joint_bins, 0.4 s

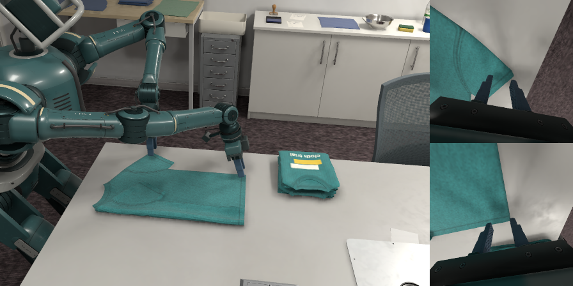R joints 83 -13 -95 27 -101 70 -136, 644 40 767, 29 0 -96, 1 100 0, 36. L joints 109 35 -126 127 -92 61 -93, 335 132 767, 1 0 -100, 2 100 0, 36. Torso joints 268. Base. Camera 609 -1132 1559, -4 86 -51, 100 7 3

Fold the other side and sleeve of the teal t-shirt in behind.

125 126 128 122 128 125 125 83 124 127 126 128 122 126 132 83 128 128 128 128
